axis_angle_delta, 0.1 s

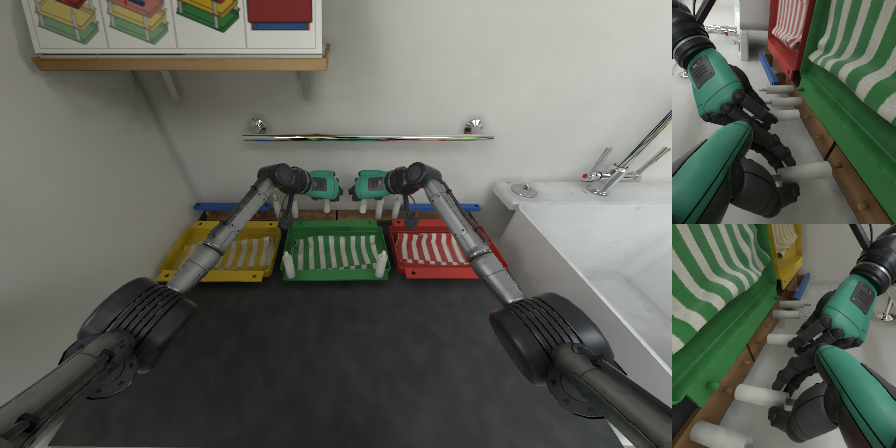R 727 -84 101, 71 1 -70, 0 100 1, 15, tips 16 30 124, 24 61 125, 7 60 125, -10 43 56, -22 42 51. L 728 28 99, 71 -1 -71, 0 100 -1, 15, tips 15 -30 124, 24 -61 126, 6 -59 125, -10 -42 56, -22 -42 51. Base. Head 0 33. Camera 168 0 511, 73 0 -69, 0 -100 0

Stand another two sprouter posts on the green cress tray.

right position: -1.2 -0.3 1.1; rotation: 0.04 1.00 0.04 0.1; gripper: 0.1; thumb: 0.1 0.9 -0.2; index: -0.1 -0.5 -0.1; middle: 0.0 -0.3 -0.1; ring: 0.0 0.0 0.0; little: 0.0 0.0 0.0
left position: -1.4 1.1 1.1; gripper: 0.0; thumb: 0.1 -0.9 -0.3; index: -0.1 0.5 -0.2; middle: 0.0 0.5 -0.2; ring: 0.0 0.0 -0.1; little: 0.1 0.1 0.0
base: 0.0 0.0 0.0
